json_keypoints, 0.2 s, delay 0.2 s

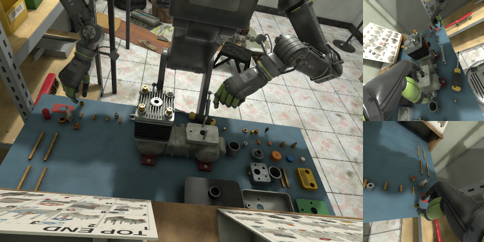R 288 -410 40, 0 0 -100, 89 -46 0, 12, tips 15 28 125, 15 67 125, 6 44 74, -10 40 66, -21 39 60. L 370 72 182, 0 0 -100, -31 95 0, 39, tips 15 -10 124, 15 -84 125, 7 -43 74, -10 -40 66, -21 -39 60. Base. Camera 892 -154 662, -66 13 -74, -1 98 18
{"right": {"points": [287.9, -409.3, 159.7, 273.3, -402.2, 39.7, 301.9, -417.2, 39.7], "thumb": [14.6, 27.8, 124.8], "index": [15.3, 66.6, 125.3], "middle": [5.9, 43.6, 73.9], "ring": [-9.7, 40.3, 66.0], "little": [-21.0, 39.0, 59.6]}, "left": {"points": [371.0, 71.9, 301.9, 361.2, 100.3, 182.0, 379.6, 44.0, 181.8], "thumb": [14.8, -9.6, 124.1], "index": [15.1, -84.3, 125.2], "middle": [6.6, -43.4, 74.4], "ring": [-9.8, -40.2, 66.0], "little": [-21.3, -39.3, 59.7]}, "base": [0.0, 0.0, 0.000]}

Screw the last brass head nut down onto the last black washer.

{"right": {"points": [288.4, -408.8, 147.9, 273.9, -401.5, 27.9, 302.1, -416.6, 27.9], "thumb": [14.8, 27.9, 124.8], "index": [15.1, 66.6, 125.3], "middle": [5.7, 43.7, 74.0], "ring": [-10.4, 40.4, 66.2], "little": [-20.7, 39.0, 59.7]}, "left": {"points": [371.1, 72.3, 301.9, 361.3, 100.5, 181.9, 379.7, 44.2, 181.8], "thumb": [14.8, -8.8, 124.8], "index": [15.2, -84.5, 125.2], "middle": [6.6, -43.3, 73.6], "ring": [-9.9, -40.1, 65.2], "little": [-21.1, -39.3, 59.8]}}
